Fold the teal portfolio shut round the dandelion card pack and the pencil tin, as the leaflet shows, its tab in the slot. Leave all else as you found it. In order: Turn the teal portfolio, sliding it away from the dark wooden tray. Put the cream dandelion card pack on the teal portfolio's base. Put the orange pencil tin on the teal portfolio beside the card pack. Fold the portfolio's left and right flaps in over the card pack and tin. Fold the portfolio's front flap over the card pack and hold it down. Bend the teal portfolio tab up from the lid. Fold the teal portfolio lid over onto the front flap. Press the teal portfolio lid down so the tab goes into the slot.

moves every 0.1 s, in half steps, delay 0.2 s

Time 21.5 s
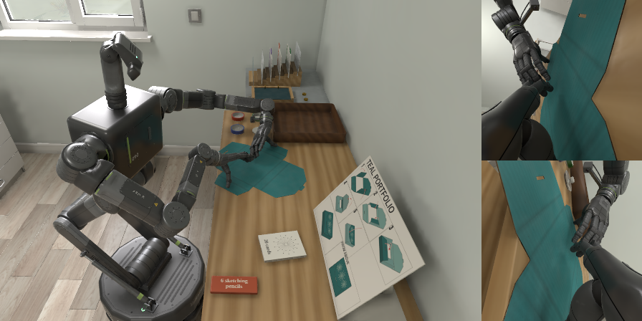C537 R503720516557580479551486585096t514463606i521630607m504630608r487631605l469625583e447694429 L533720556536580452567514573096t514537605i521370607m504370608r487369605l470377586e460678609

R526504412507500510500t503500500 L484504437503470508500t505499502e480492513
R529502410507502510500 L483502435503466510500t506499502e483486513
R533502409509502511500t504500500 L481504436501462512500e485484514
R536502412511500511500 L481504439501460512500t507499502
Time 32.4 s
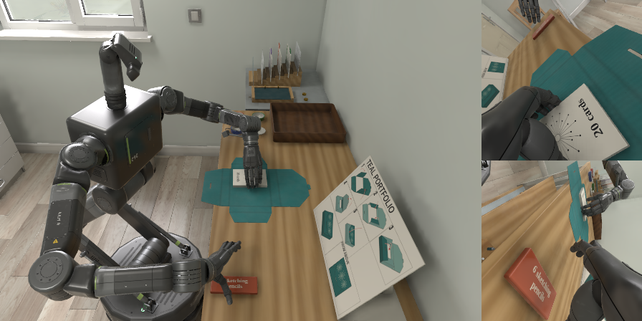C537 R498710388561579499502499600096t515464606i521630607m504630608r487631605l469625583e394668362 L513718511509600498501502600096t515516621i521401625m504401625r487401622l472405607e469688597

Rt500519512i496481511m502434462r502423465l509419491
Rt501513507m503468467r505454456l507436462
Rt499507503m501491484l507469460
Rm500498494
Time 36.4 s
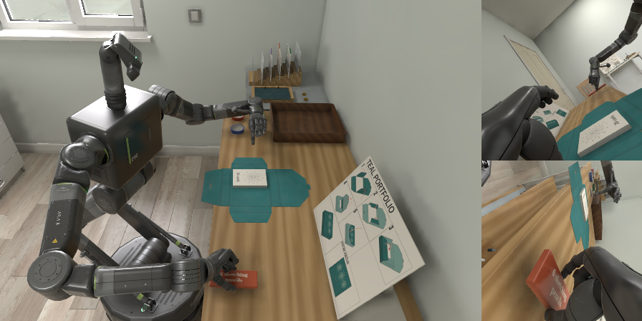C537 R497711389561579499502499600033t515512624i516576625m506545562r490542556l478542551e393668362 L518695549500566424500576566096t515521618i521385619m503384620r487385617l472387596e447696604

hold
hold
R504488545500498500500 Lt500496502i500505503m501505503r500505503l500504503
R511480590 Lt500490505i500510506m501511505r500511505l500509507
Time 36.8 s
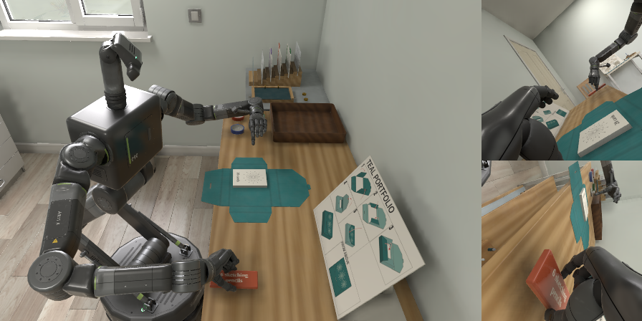C537 R497711389561579499502499600033t515512624i516576625m506545562r490542556l478542551e394668362 L518696549500566424500576566096t515521618i521385619m503384620r487385617l472387596e447696603

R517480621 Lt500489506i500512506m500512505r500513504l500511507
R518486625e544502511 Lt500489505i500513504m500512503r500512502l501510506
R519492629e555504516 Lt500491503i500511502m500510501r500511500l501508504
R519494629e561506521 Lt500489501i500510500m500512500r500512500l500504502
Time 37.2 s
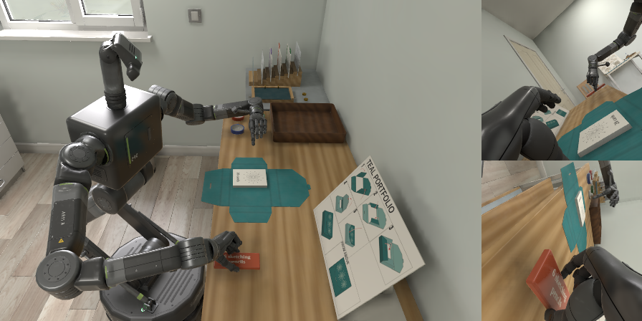C537 R500708406561579499502499600033t515512624i516576625m506545562r490542556l478542551e397669363 L518696549500566424500576566096t515513623i521395624m504395625r487396621l472397603e447696603

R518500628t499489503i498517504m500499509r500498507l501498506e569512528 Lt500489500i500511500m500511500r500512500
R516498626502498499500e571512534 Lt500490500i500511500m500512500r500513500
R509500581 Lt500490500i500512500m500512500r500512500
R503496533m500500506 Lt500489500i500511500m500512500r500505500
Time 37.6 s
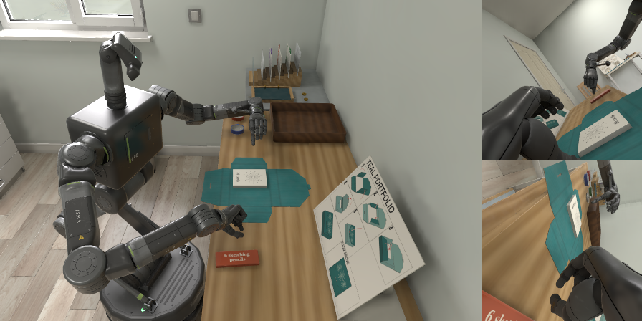C537 R504708433561579499501500600011t516528623i517564624m506544566r490540559l478541554e410670367 L518696549500566424500576566075t515499625i521410625m504409625r487411621l472402605e447696603

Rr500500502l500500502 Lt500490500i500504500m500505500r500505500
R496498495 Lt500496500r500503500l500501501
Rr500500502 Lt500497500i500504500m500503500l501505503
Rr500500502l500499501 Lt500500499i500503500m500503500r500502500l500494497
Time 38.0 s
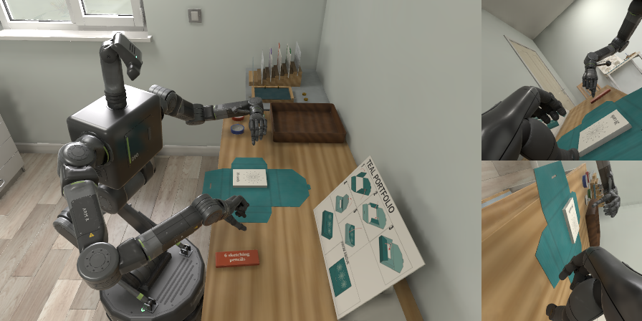C537 R505707440562579500501499600026t515518625i515575626m506543574r490540564l478540558e416671370 L518696549500566425500575566052t515487625i521420626m504421626r487420621l472402605e447696603

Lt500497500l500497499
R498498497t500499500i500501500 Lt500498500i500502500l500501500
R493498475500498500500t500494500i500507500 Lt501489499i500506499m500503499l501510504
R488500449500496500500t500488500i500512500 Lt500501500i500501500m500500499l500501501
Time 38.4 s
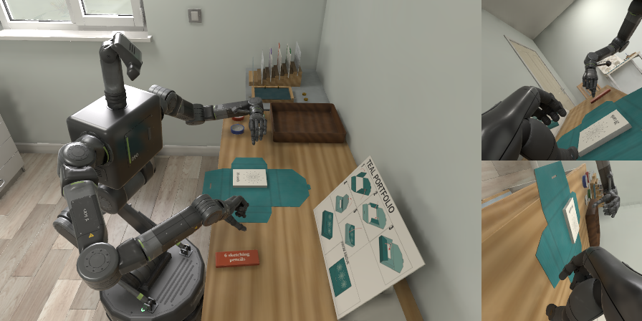C537 R505707440562579500501499600026t515518625i515575626m506543575r490540566l478539559e416671370 L518696549500566424500576566047t515486624i521423626m504423626r487422621l472399604e447696603

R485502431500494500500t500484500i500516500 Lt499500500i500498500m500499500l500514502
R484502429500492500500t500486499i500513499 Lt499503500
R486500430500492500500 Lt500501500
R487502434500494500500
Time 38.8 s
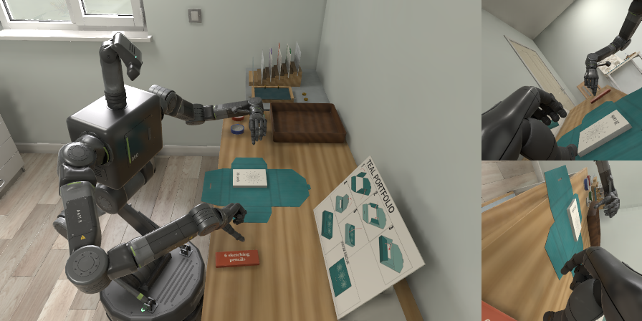C537 R503708431562579502498499600046t515505625i515589626m506544575r490540566l478539559e411671368 L518696549500566424500576566044t515483624i521424625m504423625r487422621l473413609e447696603

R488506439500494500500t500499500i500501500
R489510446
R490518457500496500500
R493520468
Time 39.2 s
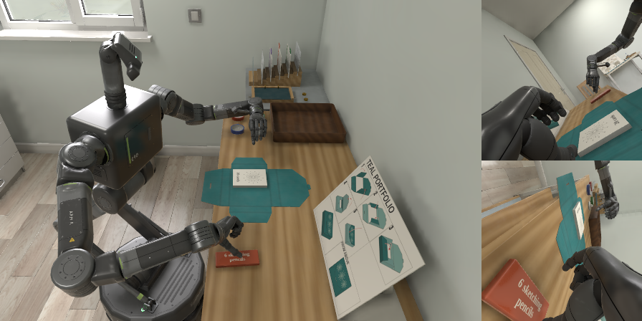C537 R500709418561579505493499600054t515500624i515594625m506544575r490540566l478539559e404671365 L518696549500566424500576566045t515484624i521423625m504423625r487422621l473420610e447696603

R495516481500498500500
hold
hold
hold
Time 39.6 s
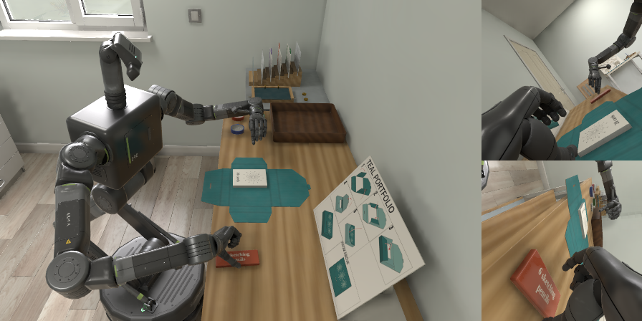C537 R499712412561579506491499600054t515500624i515594625m506544575r490540566l478539559e401672365 L518696549500566424500576566045t515484624i521423625m504423625r487422621l473420610e447696603

R500512500e503498500
R500526500
R500528500
R500522500
R499516498
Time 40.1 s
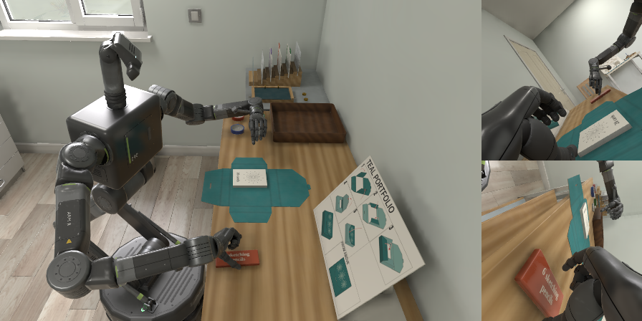C537 R499715412561579506491499600054t515500624i515594625m506544575r490540566l478539559e401672365 L518696549500566424500576566045t515484624i521423625m504423625r487422621l473420610e447696603

R499512498
R499506498
hold
hold
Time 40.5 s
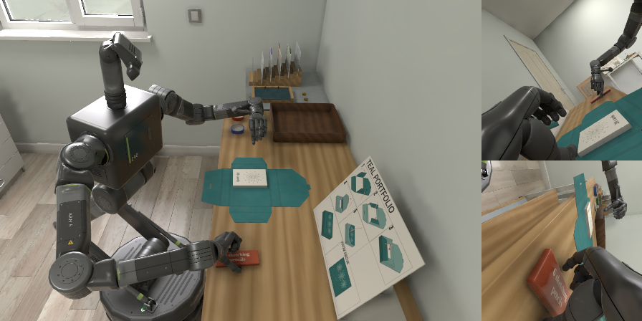C537 R499718412561579506491499600054t515500624i515594625m506544575r490540566l478539559e401674365 L518696549500566424500576566045t515484624i521423625m504423625r487422621l473420610e447696603

Rt501504500i500496500
R499500498t501509500i500490500
Rt501513500i500487500
Rt501513500i500487500
Rt501512500i500489500
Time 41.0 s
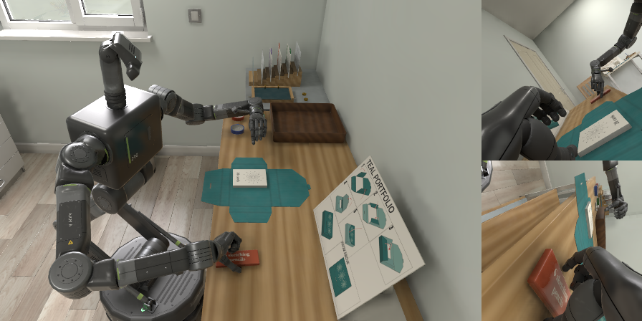C537 R499719412562579506491499600050t514502624i515591625m506544575r490540566l478539559e401674365 L518696549500566424500576566045t515484624i521423625m504423625r487422621l473420610e447696603

R499500498t501504500i500495500
Rt502499500i501499500
Rt502507500i501492500m500500498r500501499
Rt503516499i502484498m500500497r500500497l501500497
Rt503522497i503478496
Rm500500497r500500497
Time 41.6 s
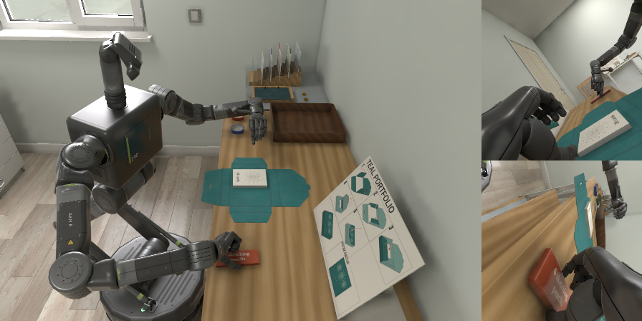C537 R499719412561579506491499600035t513512624i515579625m506544574r490540566l478539559e401674365 L518696549500566424500576566045t515484624i521423625m504423625r487422621l473420610e447696603

Rt503524496i503477495m500500497r500500497l501501498
Ri502477495m500500497l501501498
R499498498t502523496m500500497r500500497l501501498
R499480498m500500497r500500497l500500498
R499462498
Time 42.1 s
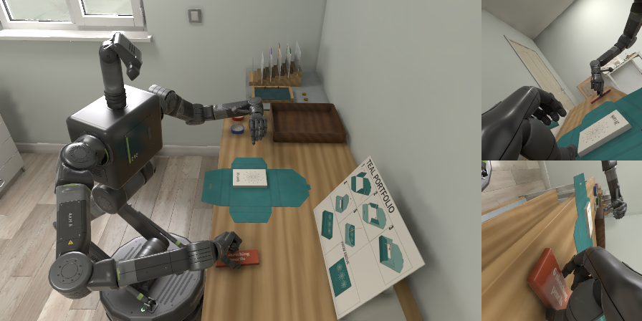C537 R499718412561579506491499600032t514513624i515577625m506544569r490540561l479540555e401674365 L518696549500566424500576566045t515484624i521423625m504423625r487422621l473420610e447696603

R499464498m500500497r500501497l500500498
R497482500
Rm500500497l500501498
R500498500
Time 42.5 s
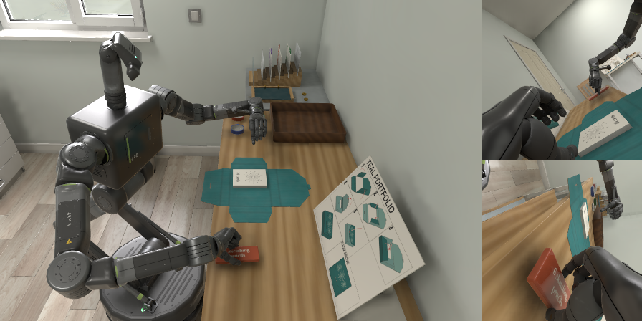C537 R499713412561579506491499600032t514513624i515577625m506544566r490540558l479540553e401672365 L518696549500566424500576566045t515484624i521423625m504423625r487422621l473420610e447696603

Rm500501498r500501499l500501499
R503496523
R510492565500502500500
R515490602r500501499l500501500e547500515
R517492618500504500500
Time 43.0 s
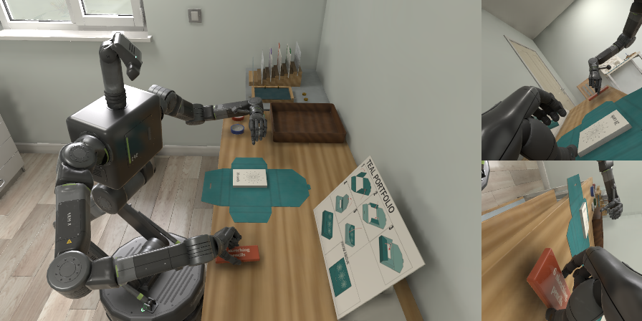C537 R500713414561579506491499600032t514513624i515577625m506545563r490541557l478541551e402672365 L518696549500566424500576566045t515484624i521423625m504423625r487422621l473420610e447696603

R518496622500504500500
R518496625500504500500
R518496622502504499500
R517496623502504499500
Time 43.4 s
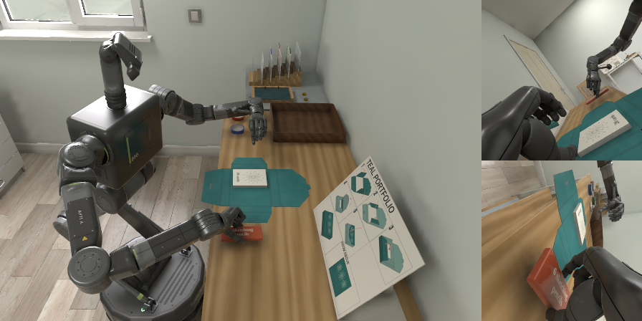C537 R503712436561579504494499600032t514513624i515577625m506545563r490542556l478542551e413673369 L518696549500566424500576566045t515484624i521423625m504423625r487422621l473420610e447696603

R518498625500504500500
R518496622500504500500
R517500621500506500500
R515502615
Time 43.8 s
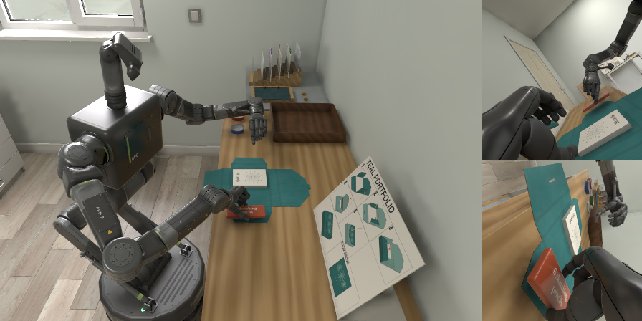C537 R507712458561579503496499600032t514513624i515577625m506545563r490542556l478542551e428676380 L518696549500566424500576566045t515484624i521423625m504423625r487422621l473420610e447696603

R511510587502504499500e544514564
R504520545e518512534
R500524510e501514512
R496524495
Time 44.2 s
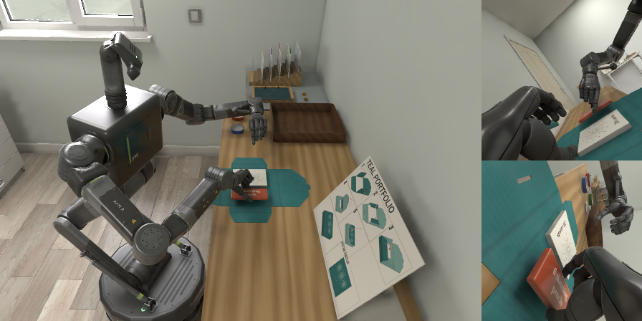C537 R511713484561579501499500600032t514514624i515577625m506545563r490542556l478542551e441680395 L518696549500566424500576566045t515484624i521423625m504423625r487422621l473420610e447696603

R499516496
R499508498
hold
hold
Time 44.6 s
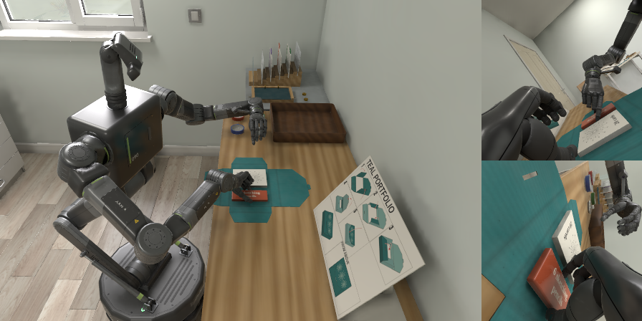C537 R512718485562579501500499600032t514514624i515577625m506545563r490542556l478542551e440683397 L518696548500566425500575566045t515484624i521423625m504423625r487422621l473420610e447696603

hold
Rt501512499i501488499
Rt501500500i501500500
Rt500499500i500501500
Rt500498500i500501500
Rt500498500i500502500
Rt500498500i500503500
Rt502496500i501506500m500499504r500500503l501498502
Ri501506500m500499506r500499504l500499503
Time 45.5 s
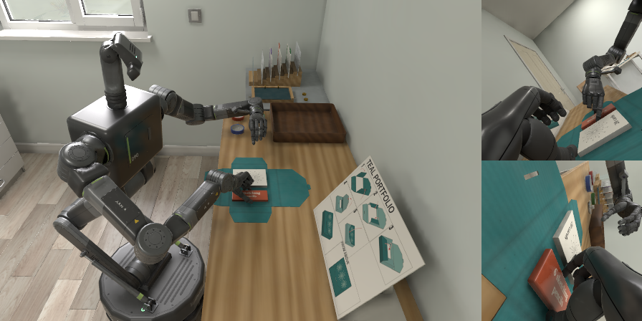C537 R512718485562579501500499600036t513511624i514580625m506545563r490542556l478542551e440683397 L518696549500566424500576566045t515484624i521423625m504423625r487422621l473420610e447696603

Rt503496500i501506500r500498507l501498506
Rt504498500m500500506l500499503
R499484496t504498500m500500506r500500504
R498460494504498502500r500500502l500499503
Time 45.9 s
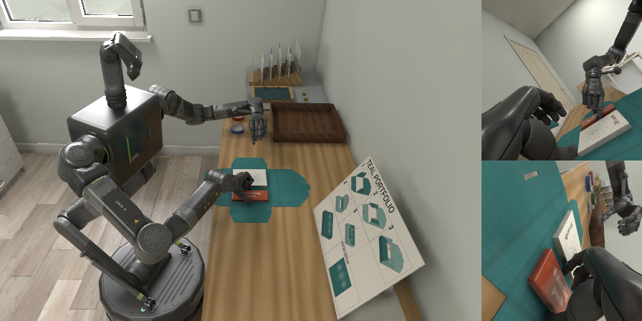C537 R512718485562579501500499600042t513508624i515586625m506544568r490541561l478540555e440683397 L518696549500566424500576566045t515484624i521423625m504423625r487422621l473420610e447696603

R496446478515494509500t501503500i500498500m500500503r500500503
R493456455530488522500t499511500i500490500m500500499r500500501l501500502
R494472434544486531500t499502500i500498500m500500501r500500502l501500502e458518465 L499506498
R493482422555484539500t499499500e449552483 L497522500
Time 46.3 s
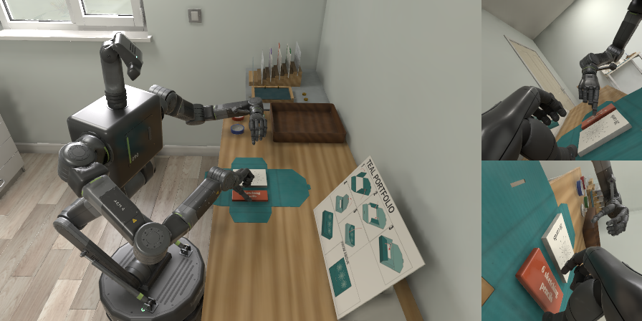C537 R511712483558581507497493600042t516508624i515586625m506544574r490540565l478539559e440680394 L518696549500565424500576565045t515484624i521423625m504423625r487422621l473420610e447696603

R491488419559480540500l500500501e457560500 L498536501
R491488419559480540500i500501500 L498540504
R491490419559480540500 L501540504
R489492420559480540500 L498540504
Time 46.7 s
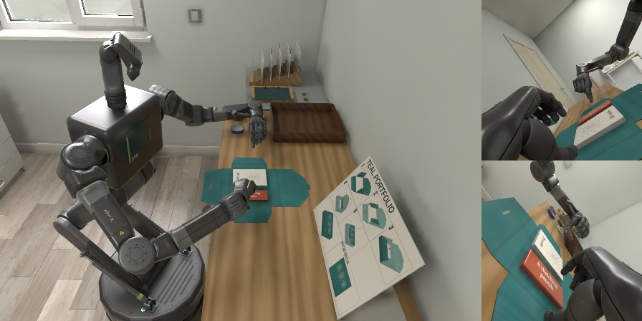C537 R508708469532584544492456589039t515509624i515585625m506543574r490540566l479539560e432686389 L518701549500566424500576566045t515484624i521423625m504423625r487422621l473420610e446697602

R489502433552482535500 L497538502
R492518453538486526500 L498536501
R495528476522490516500 L500530500
R497530492 L499524498
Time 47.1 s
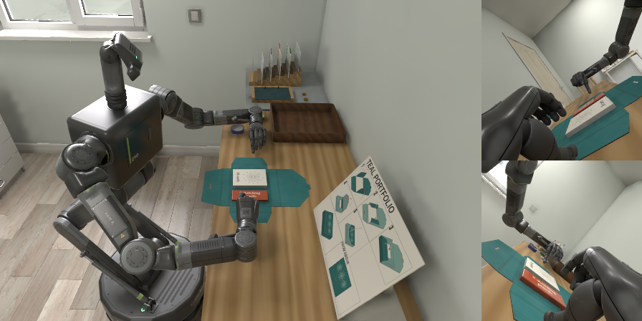C537 R506707455506565576498424565040t515509624i515584625m506544575r490540566l479539560e431692394 L518709550500565424500576565045t515484624i521423625m504423625r487422621l473420610e446700600

R496522501 L498514497
hold
R497504500
Lt500506501
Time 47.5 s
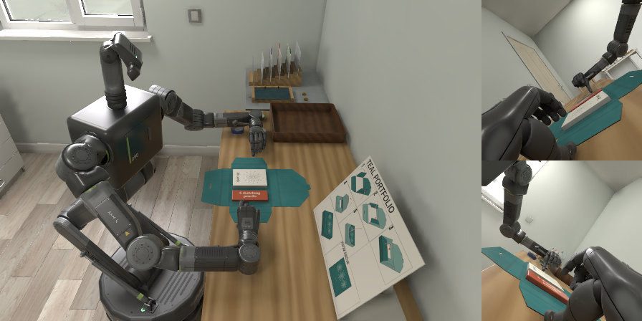C537 R505712454501560580500420560038t515511624i515584625m506544575r490540566l479539560e433694398 L518714550500565424500576565041t515479624i521423625m504423625r487422621l473420610e446701599

Rt501497500 Lt500508501
R498502501
R499500506t501496500 L498500491t500510501
R499498511t501495500 L498498484
R498498514 L497500482t500511501
R498500514t500495500 L497502482
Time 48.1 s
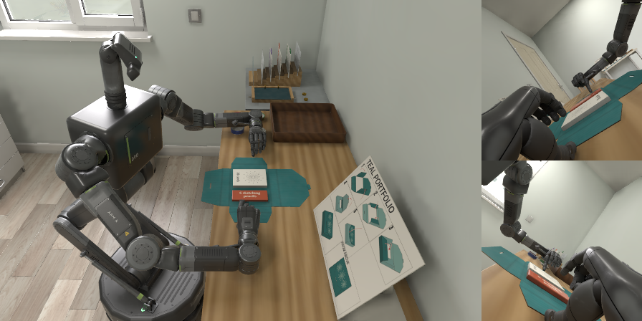C537 R505712454500560580500420560038t515511624i515584625m506544575r490540566l479539560e433694398 L518713549500566425500575566042t515480624i521423625m504423625r487422621l473420610e446701599

R498502514 L498502484t500510501
R498504514t500498501 L499504483
R499504511501500502500 L499506486
R499502508t500501501 L499504488
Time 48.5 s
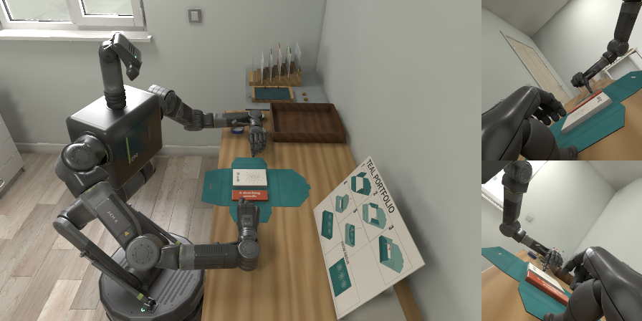C537 R505711456501561579500421561043t515506624i515584625m506544575r490540566l479539560e433694399 L518712547500566425500575566047t515485624i521423625m504423625r487422621l473420610e446701599

R499500506t500502500 L498504491t500504500
R499498506t500504500 L500500493t500503500e498498501
R498494504t500505500 L498498494t500502500
R498490504t500506500 L498492494t500501500
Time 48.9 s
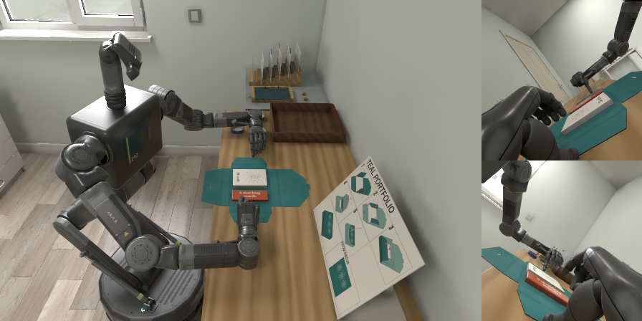C537 R505710456501561579500421561044t515504624i515584625m506544575r490540566l479539560e433694398 L518712547500566425500575566049t515487625i521423625m504423625r487422621l473420610e446701599

R498486504t500507500e501494494 L497488492t500499500
R498484507t500508500 L498484491t500497500
R497482510t500509500 L498482491t500494500
R499480511t500510500 L497480490t501491500
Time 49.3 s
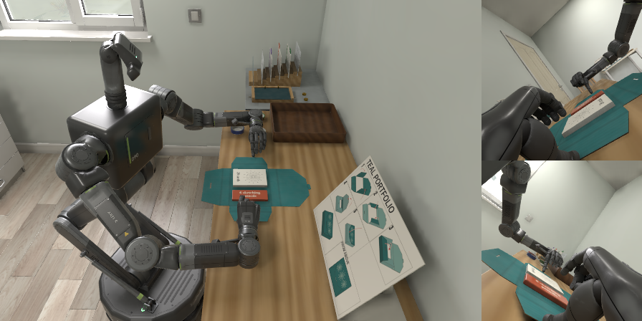C537 R505709457500561579501421561044t515505624i515584625m506544575r490540566l479539560e433693398 L518711546500566425500575566054t514492625i521423625m504423625r487422621l473420610e446700599

R497480512t500511500 L497482487t501488500
R497484515t500511500 L496482485t502486500
R498486517t500512500 L497484482t502483499
R499488518t500511500 L497484480t503482499
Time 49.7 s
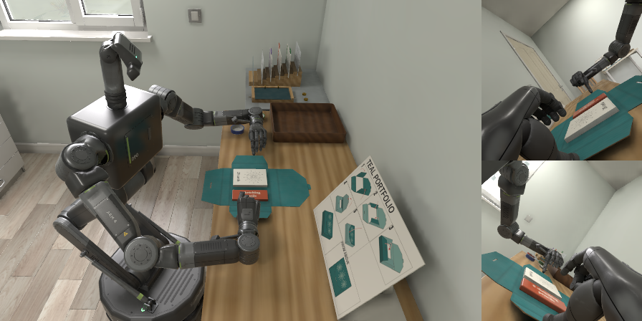C537 R505705458501561579501421561043t515506624i515584625m506544575r490540566l479539560e433692396 L518707545500566425500575566056t513494624i521423625m504423625r487422621l473420610e446700600

R498488524t500509500 L499486476t504480499
R498490524 L498488471t504480498
R499494521t499498501 L496492472t504487499
R499494521504500499500t499494501 L496490475496500501500t503497500
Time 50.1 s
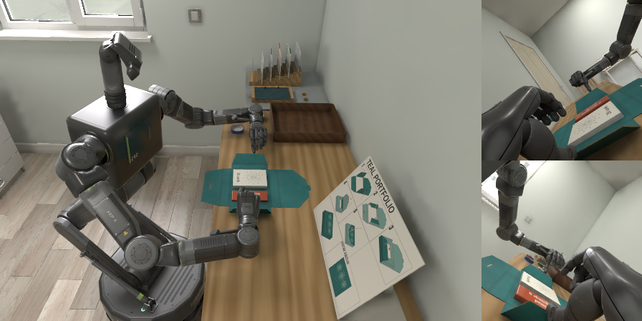C537 R505702461500561579500421561029t516520624i515584625m506544575r490540566l479539560e433692397 L518704543500567425500575567042t514480624i521423625m504423625r487422621l473420610e446699600

R499494518512500499500t498492501 L497492480488500501500t502502501
R498496514520500500500t498490500 L498494484480500500500t501505501
R498504507523500500500t498489500 L498502491476500498500t501507501
R498512501523500500500t498488500 L499508496477500500500t500508501
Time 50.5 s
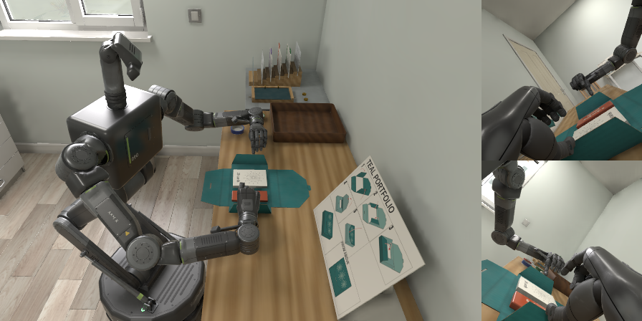C537 R505700465500557582500418557031t516518624i515584625m506544575r490540566l479539560e433693398 L518703538500563422500578563035t516473623i521423625m504423625r487422621l473420610e447701598

R499516496516500501500t498487500 L500512500484500499500t500509501
R499518496t498485500 L498510501t499507501
R499516498494500499500t498481500 L500508500506500501500t499505500
R498518501486500501500t497478500 L499506498516500501500t499503500
